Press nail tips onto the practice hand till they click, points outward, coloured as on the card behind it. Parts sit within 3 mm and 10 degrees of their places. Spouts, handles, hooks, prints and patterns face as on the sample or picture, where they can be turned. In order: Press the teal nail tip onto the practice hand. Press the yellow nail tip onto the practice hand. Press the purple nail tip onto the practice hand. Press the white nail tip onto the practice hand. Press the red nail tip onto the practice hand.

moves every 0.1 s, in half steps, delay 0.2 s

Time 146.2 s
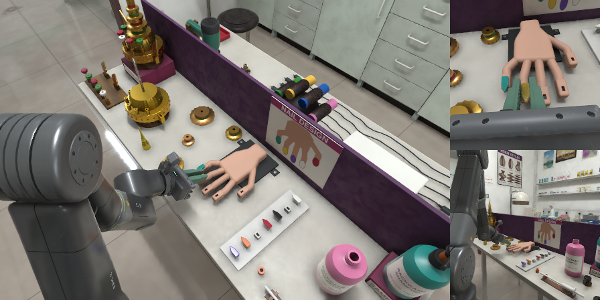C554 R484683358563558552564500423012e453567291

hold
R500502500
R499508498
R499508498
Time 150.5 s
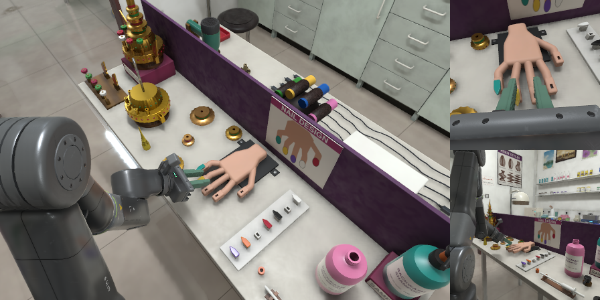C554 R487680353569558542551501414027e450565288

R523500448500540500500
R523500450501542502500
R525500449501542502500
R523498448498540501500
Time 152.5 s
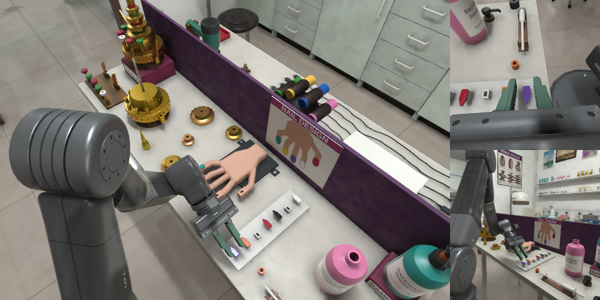C554 R509685302552562441425500434027e460570295

hold
R499508498
R498518499
R499520498
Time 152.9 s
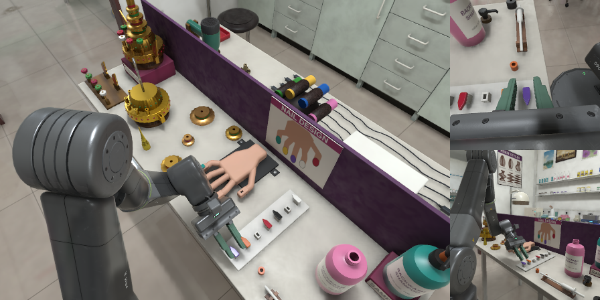C554 R510685302551562440424501436027e461570295

R499518498
R499514498
R499508498
hold
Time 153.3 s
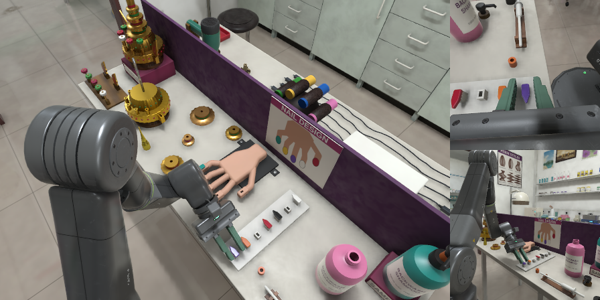C554 R509690302551562440424501436027e461572299

hold
R499498498500500500474
hold
hold
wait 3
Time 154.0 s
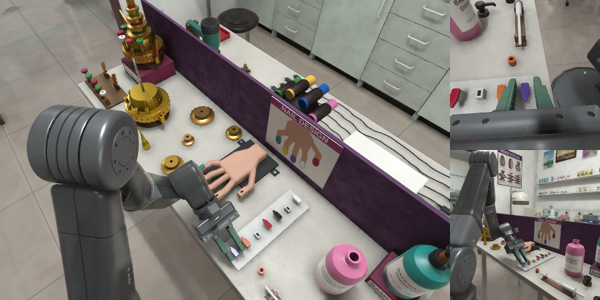C554 R509690302551562440424500435027e461573299

R499500498
hold
hold
R499490498
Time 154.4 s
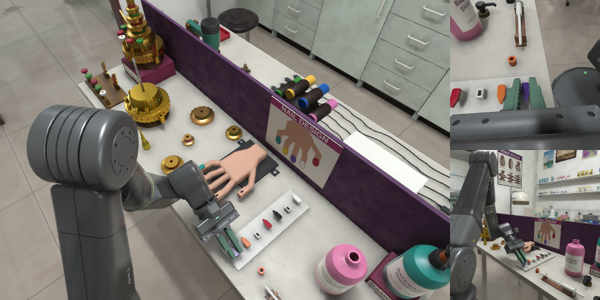C554 R509690302551562440424501435013e461573299

R499478498501498502500
R497464505500494500500
R495458512500488500500
R490462524500476500500
R487472533500466500500
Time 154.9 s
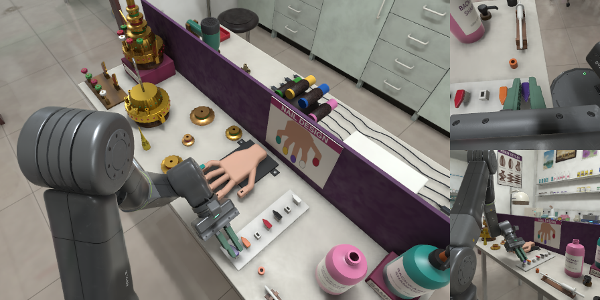C554 R509686302552562441425500434013e460570296

R482486538499462498500
R482494540500460500500
R483500542500460500500
R482500540500460500500
